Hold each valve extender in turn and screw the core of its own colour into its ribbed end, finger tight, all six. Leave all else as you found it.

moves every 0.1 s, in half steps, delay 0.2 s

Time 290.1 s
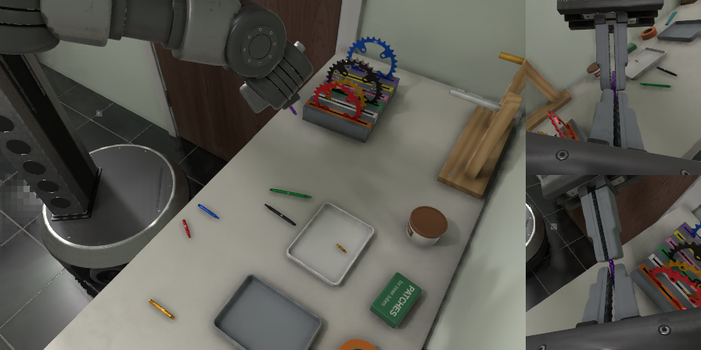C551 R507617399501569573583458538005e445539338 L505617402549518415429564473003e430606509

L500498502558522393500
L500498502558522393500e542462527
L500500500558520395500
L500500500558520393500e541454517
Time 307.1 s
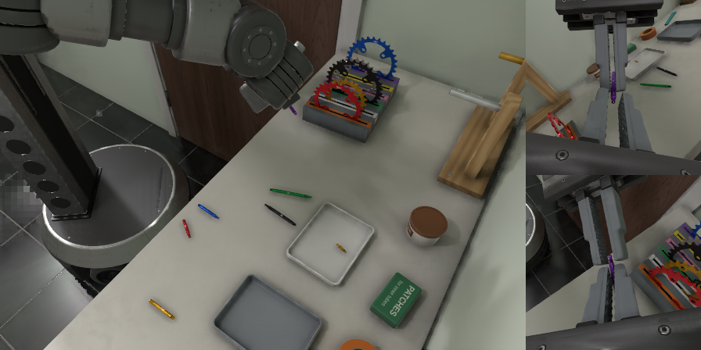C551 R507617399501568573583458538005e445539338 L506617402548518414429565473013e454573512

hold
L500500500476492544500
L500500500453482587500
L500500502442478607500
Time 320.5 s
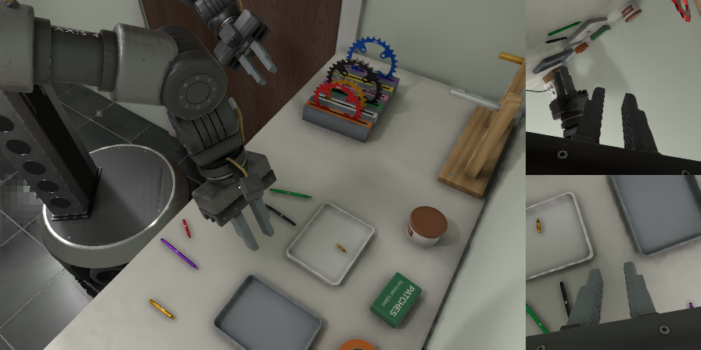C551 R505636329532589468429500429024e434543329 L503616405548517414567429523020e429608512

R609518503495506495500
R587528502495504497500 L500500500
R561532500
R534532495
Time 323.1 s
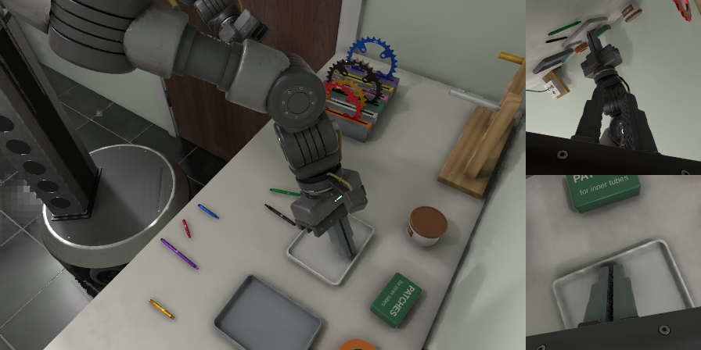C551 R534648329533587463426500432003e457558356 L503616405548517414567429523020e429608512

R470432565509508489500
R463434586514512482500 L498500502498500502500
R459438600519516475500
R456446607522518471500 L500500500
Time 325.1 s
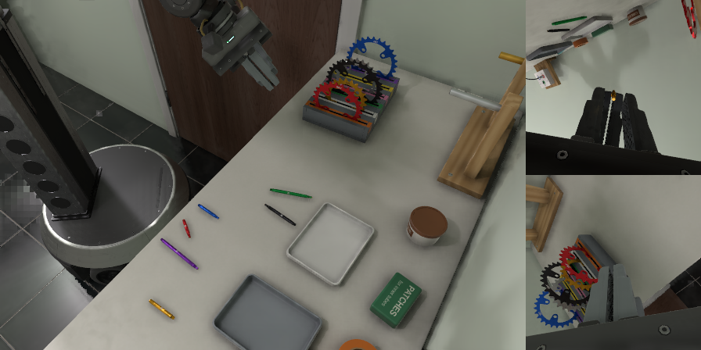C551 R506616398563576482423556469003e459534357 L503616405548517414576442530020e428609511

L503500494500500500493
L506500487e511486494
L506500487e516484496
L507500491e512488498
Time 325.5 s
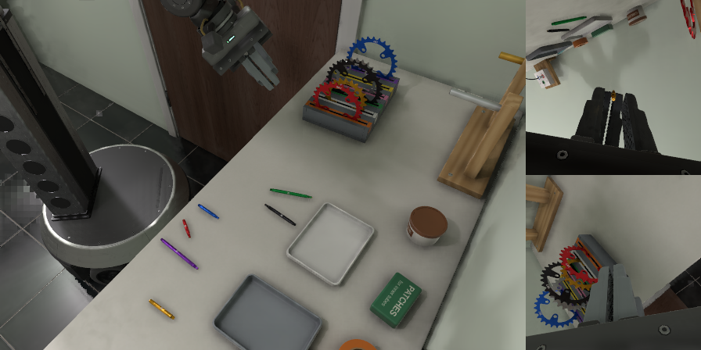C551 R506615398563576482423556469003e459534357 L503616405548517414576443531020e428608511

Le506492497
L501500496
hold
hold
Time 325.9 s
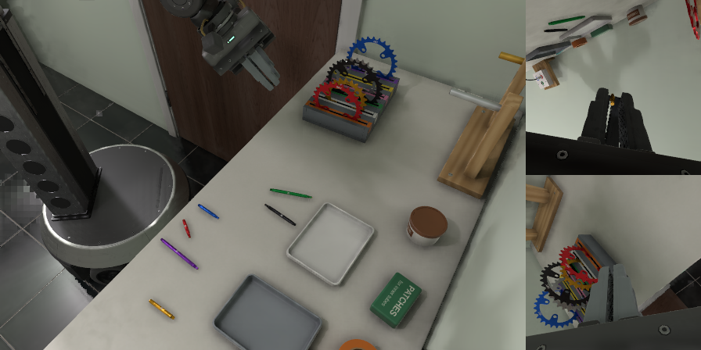C551 R506616398563576482423556469003e459534357 L505616402548517414576443531013e431606510

hold
R500500500 L500500502500500500487
hold
hold
hold
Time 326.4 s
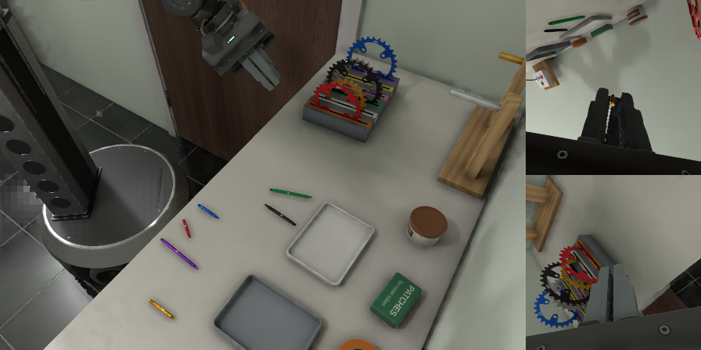C551 R506616398563576482423556469003e459534356 L505616402548517414576443530013e431605510

L500498500
hold
hold
hold
R500500500500500500510
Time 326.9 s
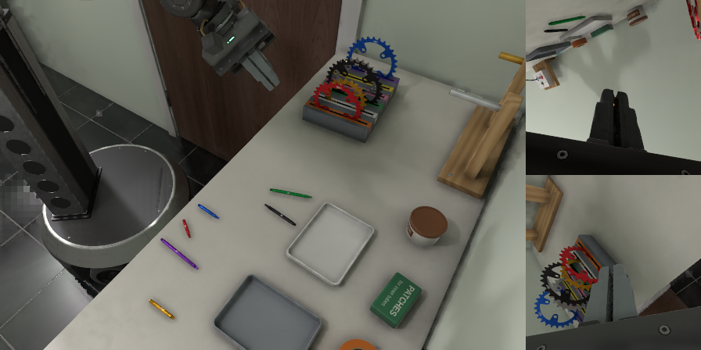C551 R506616398563576482423556469003e459534356 L505616402547517414576443530003e431605510

hold
hold
hold
hold
hold
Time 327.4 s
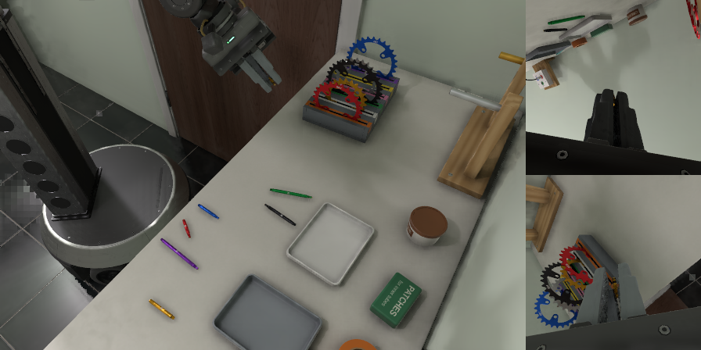C551 R506616398563576482423556469013e459534356 L505616402548517414576443530003e431605510

R496498486e492490489
R492492459e477474467
R480492430498498500500e453482434
R465498406494494503500
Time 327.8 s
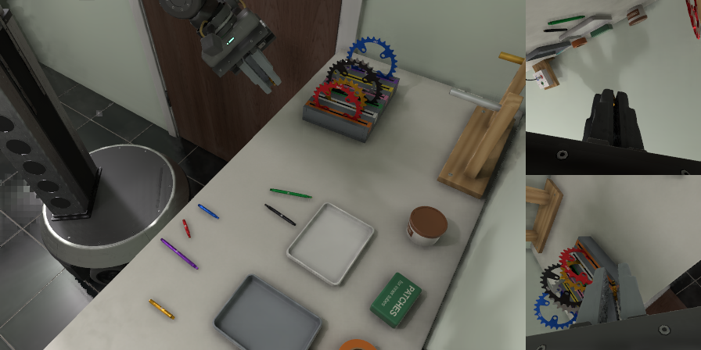C551 R505615394563576482423556469013e457532353 L505616402547517414576443531003e431605510

R450508388489490508511 L498500498490496517500
R439516379484484512500 L498500498474490548500e496502499
R433522378480478517500 L498498498458484576500e502500502
R431524380476476519500 L500498500452482589500e505498503
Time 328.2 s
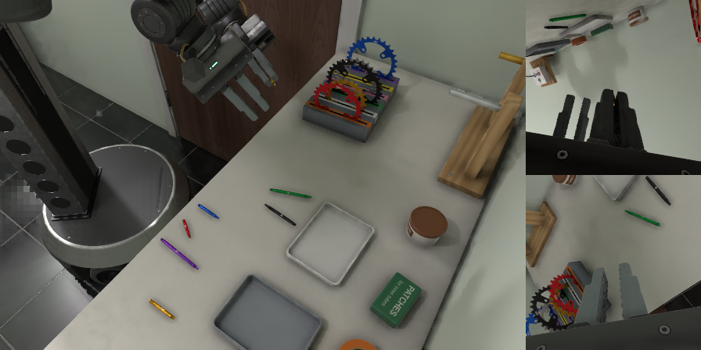C551 R498616376561577481423552462022e445533338 L505616402548517414580451535003e430606510

R429528380475474522500 L498498500446482596500e500502500
R430532384475472522500 L500498500448482596500e500500500
R428538385475470522500 L500500500448480596500e498500498
R426540385475468524500 L500498500447480598500e500498502
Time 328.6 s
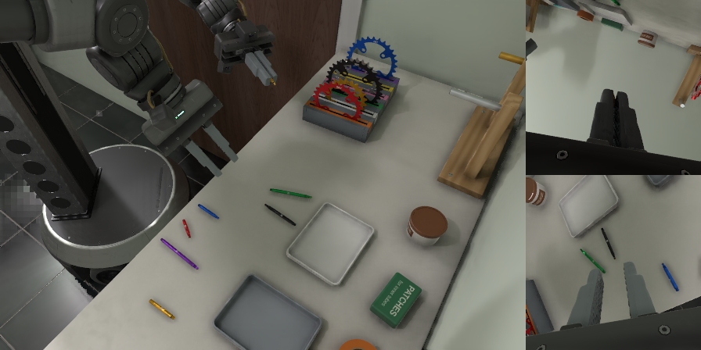C551 R482622348553582477427530439024e413538317 L505616402548517414580531551003e430606510

R426544387477470523500 L498498500447480598500e500498502
R429546391479472521500 L500500502446480596500e503498504
R436548402484478516500 L500500502446480596500e500500500
R446550415489484512500 L500500500446482596500e500500500
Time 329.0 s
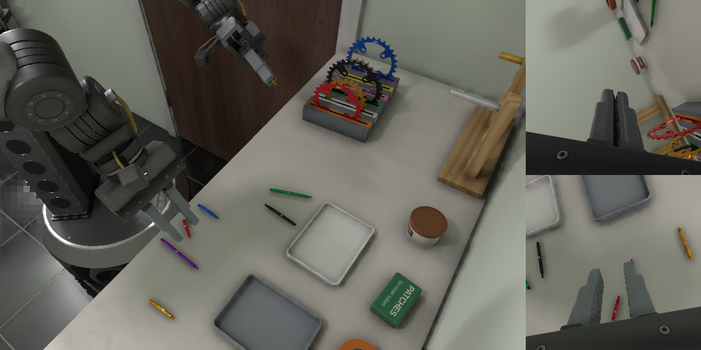C551 R469630326545585474437510423024e395541312 L505616402549517414538584539003e430606510

R461548433493490507500 L500500500446482596500e500500500
R476544455 L500500500448482594500e502500500
R489532477 L500500502452482589500e500500498
L500500502457484583500e500500500
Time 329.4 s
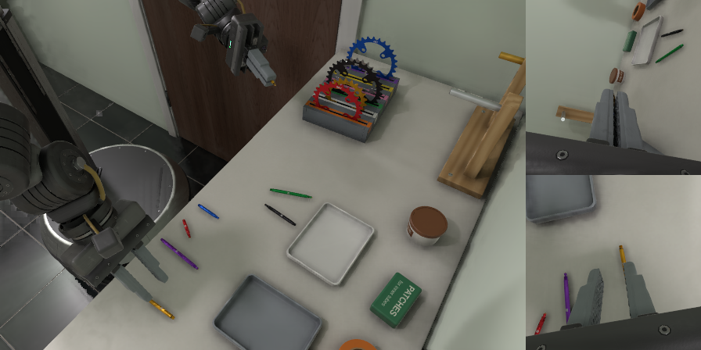C551 R459642309541587472445500416024e382544310 L504616402548517414462592497003e430606510

R500502500e506494499 L500498500466488561500e502498502
L500498500482494531500
hold
hold
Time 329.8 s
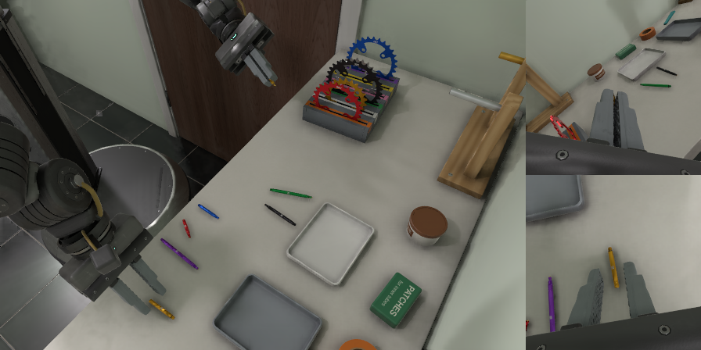C551 R458644308542587472445500416024e383543310 L505616402548518414429565473003e431605510

hold
R502504500500500500489
R504510499
R504514497500502500500
R506514497
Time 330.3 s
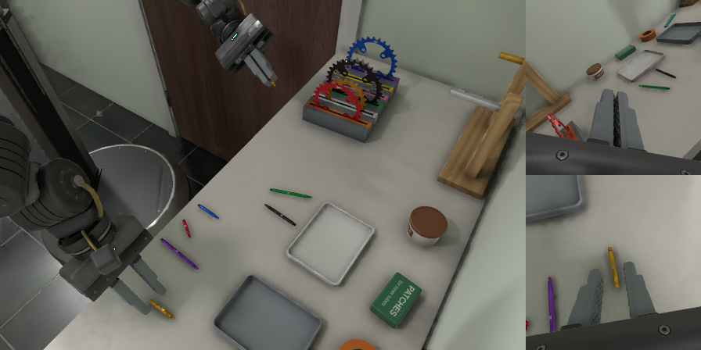C551 R459644308542587472445500416023e384543310 L505616402548518414428564473003e431605510

R506514497
R504512499
R502510500
R500508500
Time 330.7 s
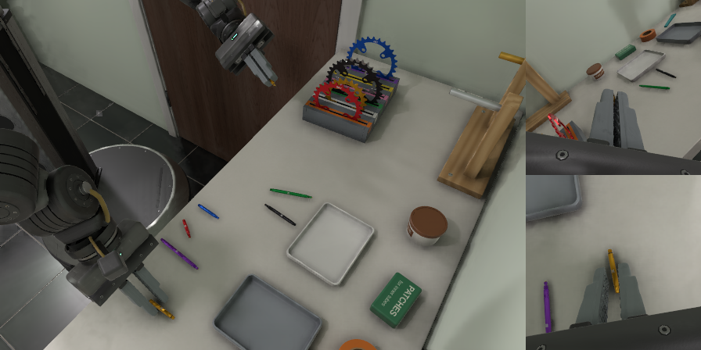C551 R460647307541587472444500417013e387544311 L505616402548518414428564473003e431605510

R500506500
hold
hold
hold
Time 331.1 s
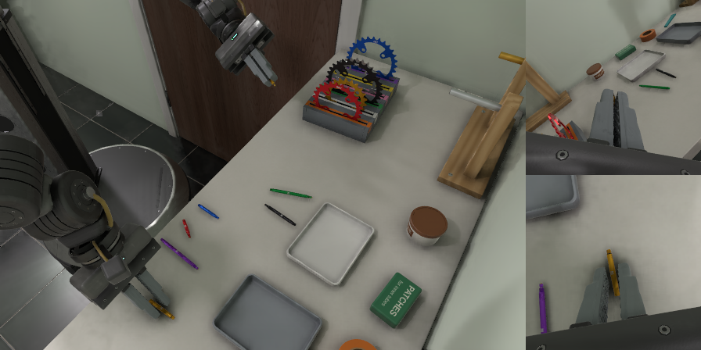C551 R460649307541587472444500417013e388544311 L505616402548518414428564473003e431605510

R500500502500500500487
hold
hold
hold
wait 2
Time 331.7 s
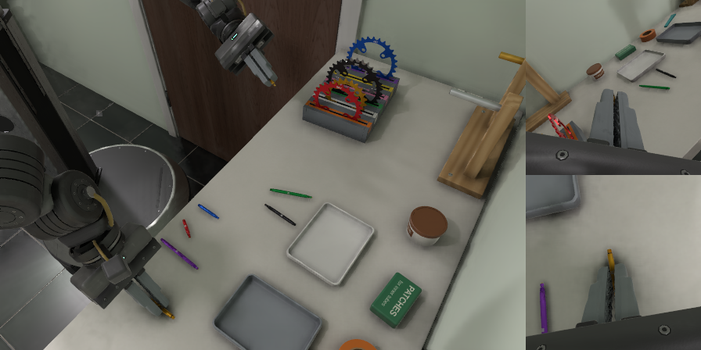C551 R460649307542587472444500417005e388544311 L505616402548518414428564473003e431605510

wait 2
R508478511
R519454524500502500500
R539438547504506497500
R552440572509510493500
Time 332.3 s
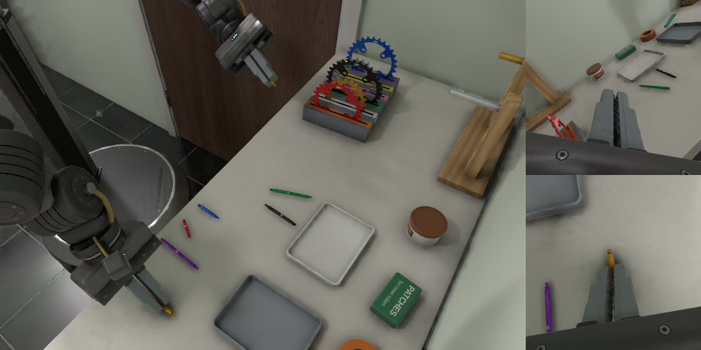C551 R462645309542586472444500417005e387543311 L505616402548518414428564473003e431605510

R567444592515516488500
R576448601520520483500
R579454604524524481500
R577460607526526480500
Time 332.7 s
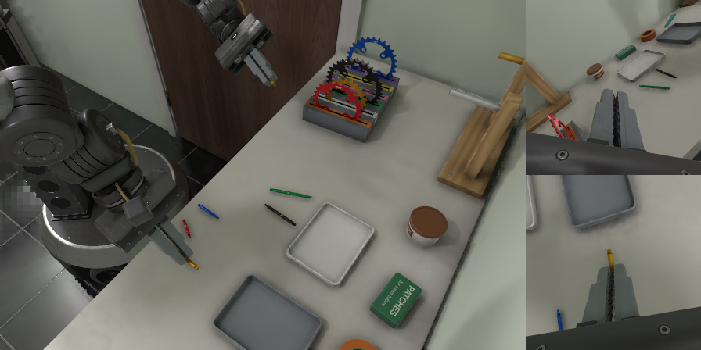C551 R472634324545586475437510423005e393543311 L505616402548518414429565473003e431605510

R578464613530526480500
R578466613530526482500
R576468615530526482500
R574472613530524484500
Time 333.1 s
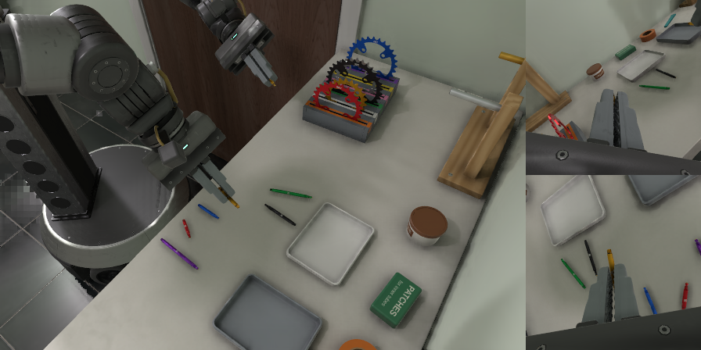C551 R488626346553583483428533440005e410542316 L505616402548518414428565473003e431605510

R570476616528522486500e596494554
R568478614524520487500e597492561
R557482605517514492500e590494565
R543488593509508495500e577498564
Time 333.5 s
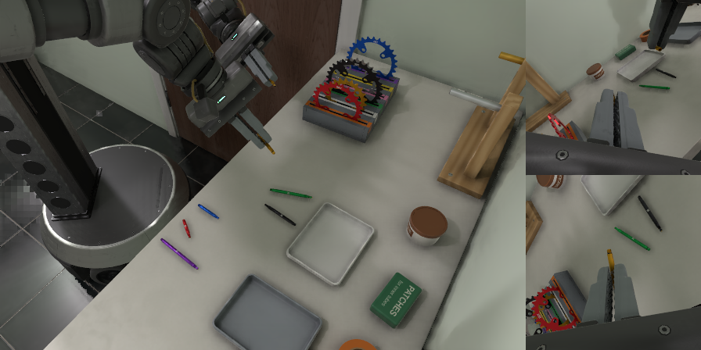C551 R505620373560579490424553463005e434541329 L505616402548518414428564473003e431605510

R524494573e562496556 L498500500
R511498553
R504500530502500500500
hold
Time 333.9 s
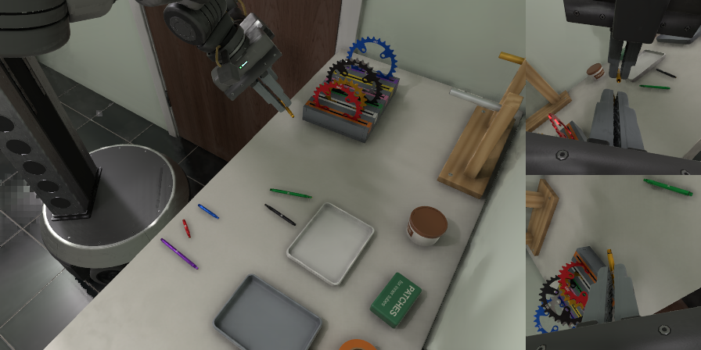C551 R511619388561578491424556468005e445540339 L505616402548518414428564473003e431605510

hold
hold
R498500500
R497498505
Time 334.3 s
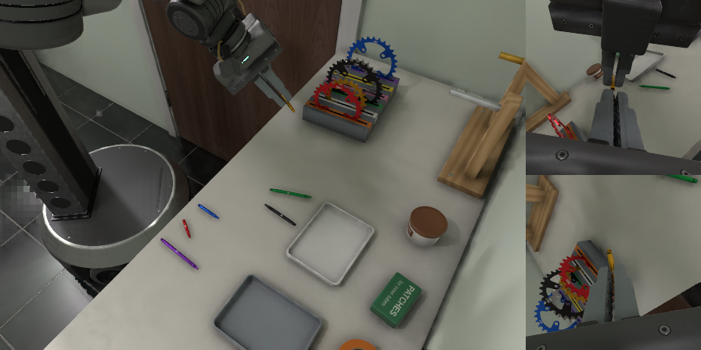C551 R511619390561578492424557469005e448540341 L504616402548518414428564473003e431606510

R497498506
R497496506
R495496507
R495496507
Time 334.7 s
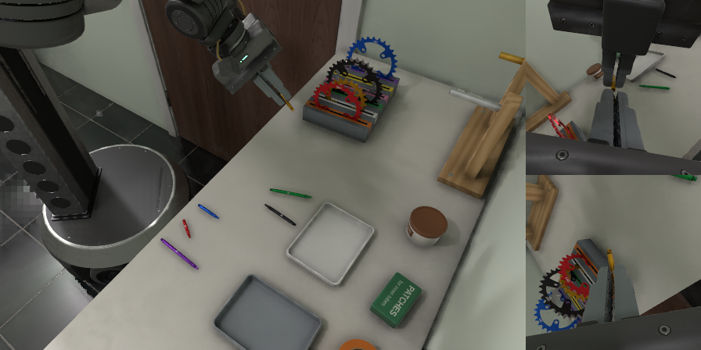C551 R510618391561579492424557469005e448540342 L505616402548518414428564473003e431606510

R495498509
R495498509
R495498509
R497498506
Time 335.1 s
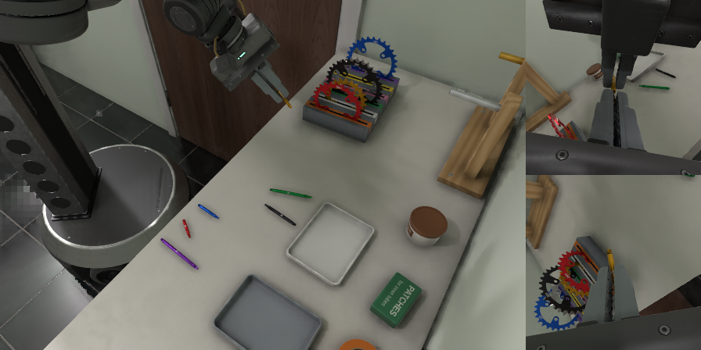C551 R509618393561578492424557469005e449540343 L504616402548518414428564473003e431606510

R497498506
R497498506
R495498507
R495498507
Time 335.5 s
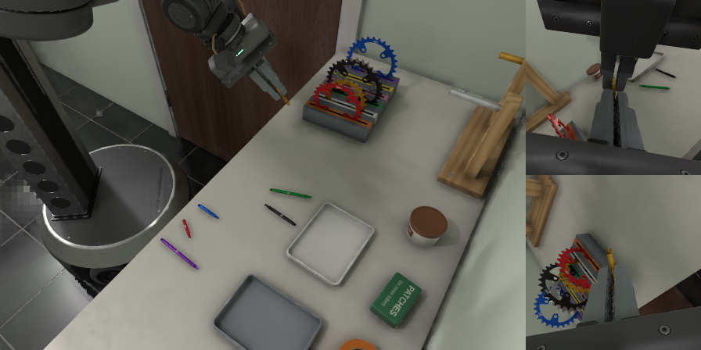C551 R509617394562578492424557469005e450539344 L504616402548518414428564473003e431606510

R497498506
hold
R499500504
R497500505
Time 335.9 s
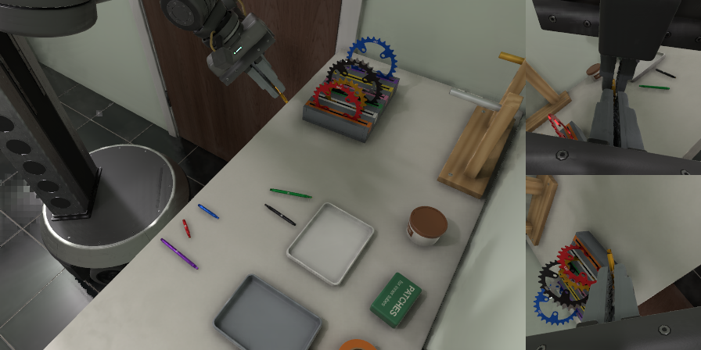C551 R508617395561578492424557469005e451539345 L504616402548518414428564473003e431606510

hold
R497498505
hold
R500500500 L500500500
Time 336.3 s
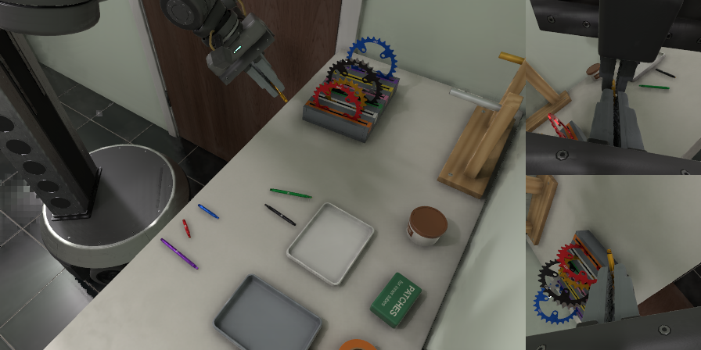C551 R508617396562578492424557469005e451539345 L504616402548518414428564473003e431606510

hold
hold
hold
hold
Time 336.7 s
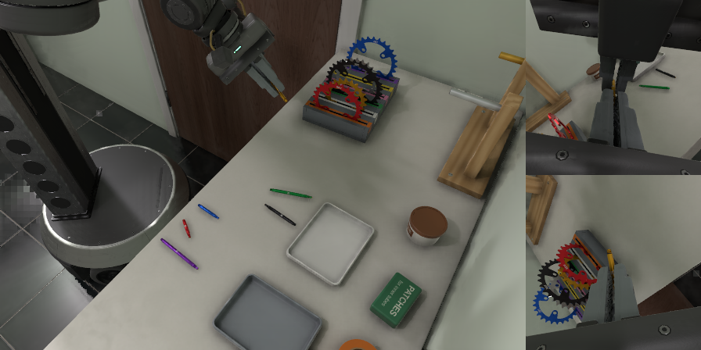C551 R508617396561578492424557469005e451539345 L504616402548518414428564473003e431606510

hold
L498500500524508456500e505496505
L498502500547518413500
L498502500558522393500
L500504500558522393500
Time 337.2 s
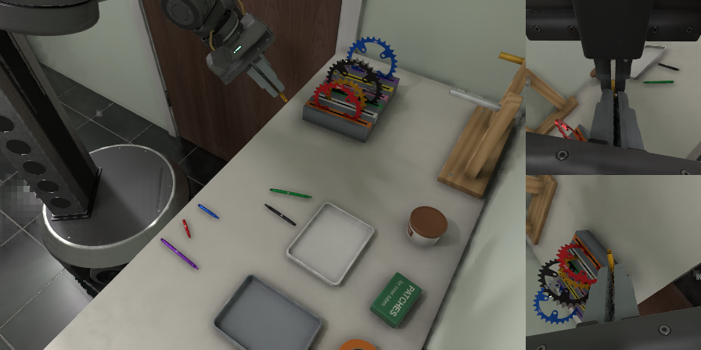C551 R508617396561579492424557469005e451539345 L504616402549518414442580484003e431605510

L500504500560522393500e544462524
L500504500560522391500
L500504502558522393500e540454515
L500504502558522395500
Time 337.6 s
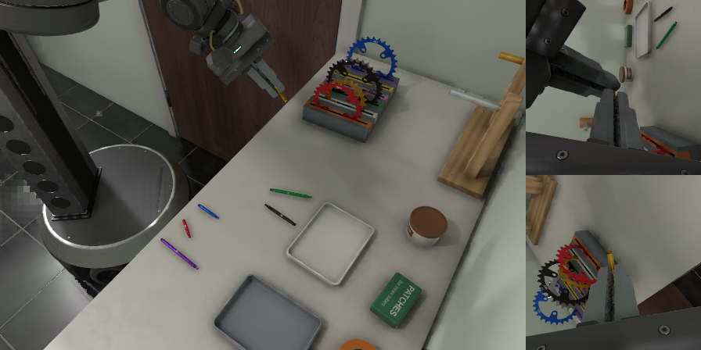C551 R508617396561579492424556469005e451539345 L504617402548517414516595528003e438599515

L500502502560520395500e537448503
L502502502558520393500
L502502502558522393500e531446492
L502502502558520395500
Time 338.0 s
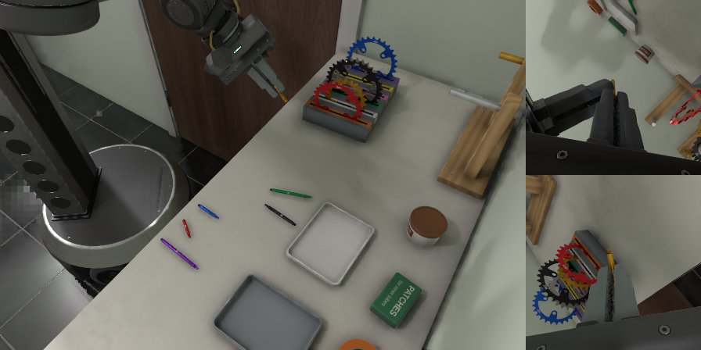C551 R508617396561579492424556469005e451539345 L505617402548517414581528551003e448587518

L502500502560520393500
L502500502560522393500
L502498502560522391500e516460484
L502498502558520393500e509478491
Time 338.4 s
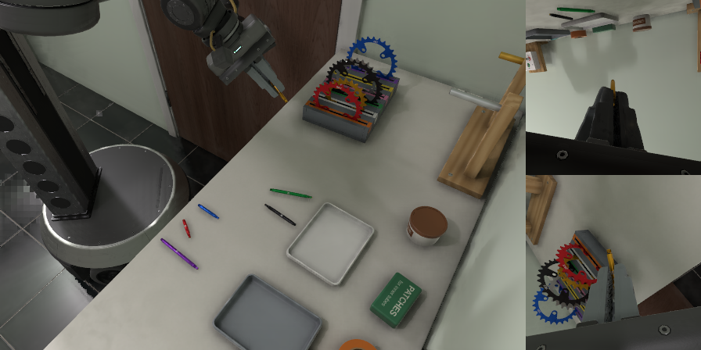C551 R508617396561579492424556469005e451539345 L505617402548517414581453536003e451579516

L502498500558520393500e502494498
L502496500560520391500e500498502
L500498500560520391500e500498500
L500496500558520393500e502496500
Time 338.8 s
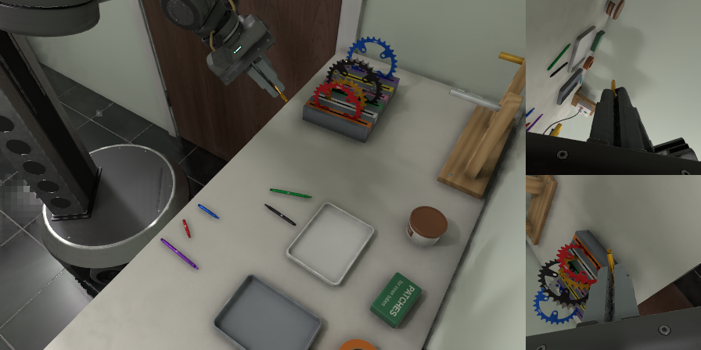C551 R508617396562578492424557469005e451539345 L506617402548517414524403494003e454574514

L500496500558522391500e502496500
L498496500558522391500e502496500
L498498498558520391500e498500500
L498498498558520393500e500498498
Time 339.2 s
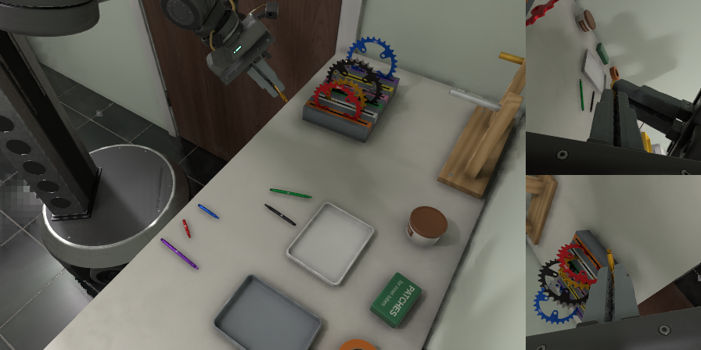C551 R508617396562578492424557469005e451539345 L505616402548517414441434454003e454573514

L496500499560522393500e500500502
L498498498560522393500e500500502
L498500498558522391500e500502498
L498500498553520398510e499498496
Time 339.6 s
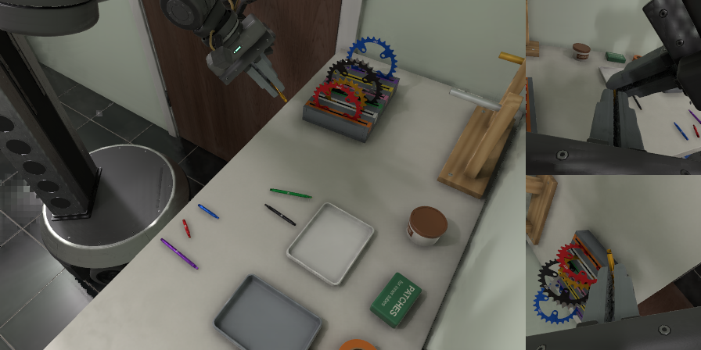C551 R508617396561578492424557469005e451539345 L505616402548518414412504452003e454573514

L498500498534514435500
L498500500515506476500
hold
hold
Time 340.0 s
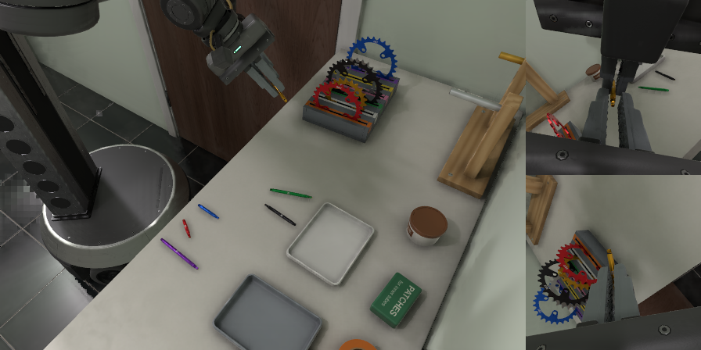C551 R508617396561579492424557469005e451539345 L505616402548517414428564473013e454572513

L500498500
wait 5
L500500500
hold
hold
L500502500
L500504502495498507500
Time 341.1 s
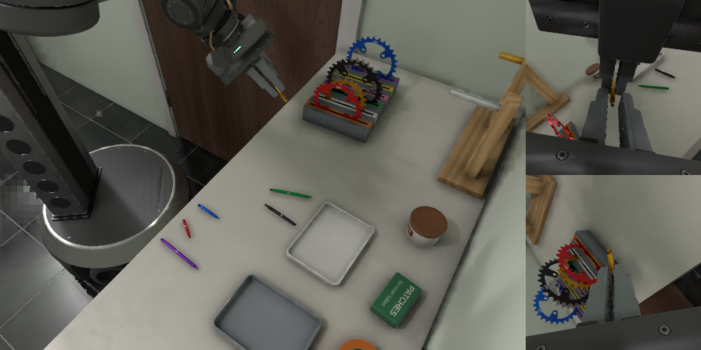C551 R508617396561579492424557469005e451539345 L505616402548518414428564474013e454572513

L500504502475490542500
L502502502455482581500
L500500502443480603500
L500500502442480607500
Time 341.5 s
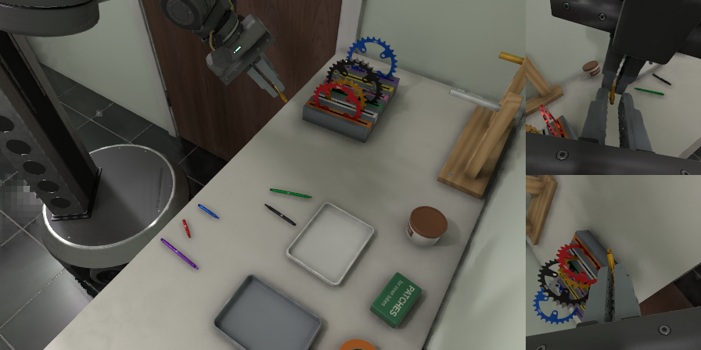C551 R508617396561579492424557469005e451539345 L505617402548517414416536460013e452577515

L500500502442480607500
L498500500442478609500
L500498500442478609500
L500498500442478607500
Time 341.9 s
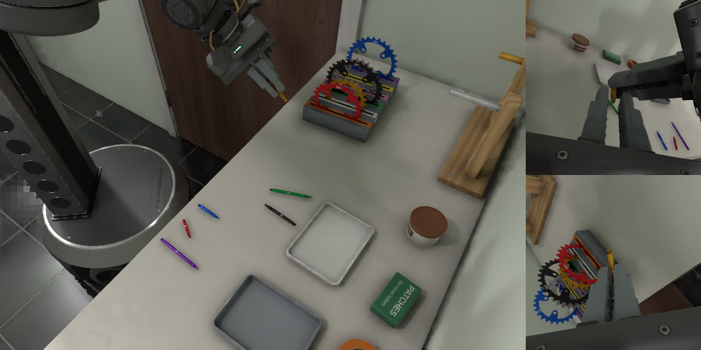C551 R508617396561579492424557469005e451539345 L505617402548517414423461449013e449586517

L500500500442478607500
L500500500442478605500
L500500500442478605500
L500500500442478607500
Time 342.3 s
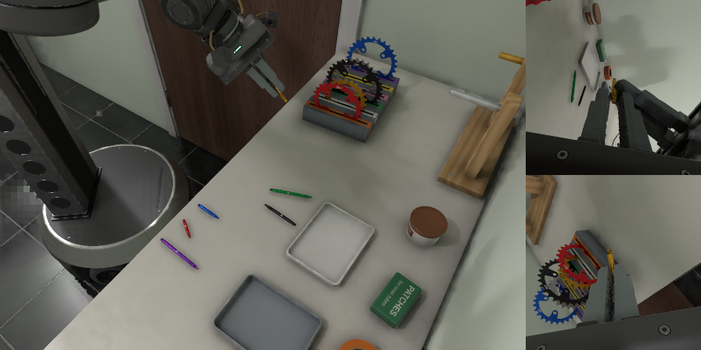C551 R508617396561579492424557469005e451539345 L505617402548517414496403478013e439598516

L498498500442480607500
L500500502440478609500e464524475
L500500500440478607500e482510484
L500500500442478607500e497500496
